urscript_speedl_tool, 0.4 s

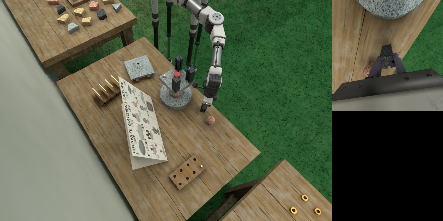R 228 967 546, 0 100 1, 28 -1 96, 32. Base. Camera 1042, 0 89 46, 100 0 0

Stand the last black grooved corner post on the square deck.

speedl(in_tool([0.001, 0.001, -0.038, 0.00, 0.00, 0.00]), a=5)
rq_move(255)
set_base([0.000, 0.000, 0.000])
